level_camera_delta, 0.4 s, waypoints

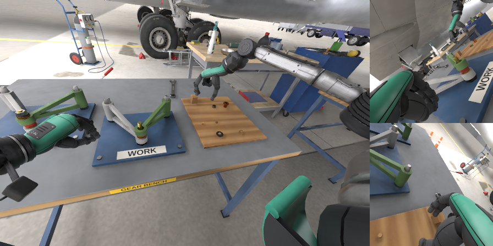R 116 275 529, -1 100 0, -85 -1 52, 53, tips 15 13 125, 23 81 125, 6 80 125, -10 40 66, -22 39 59. L -233 316 284, 23 80 55, -31 60 -74, 0, tips 15 -41 123, 21 -51 125, 4 -50 125, -12 -51 122, -27 -53 110. Base. Head -31 30. Camera 372, 7 64 77, 99 -11 0

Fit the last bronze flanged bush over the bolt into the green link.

R627543572500510500499t500501500i500500500m500500500r500500500l500500500 L500500500t501497499i500502499m500500500r500500500l500500500 B500500500
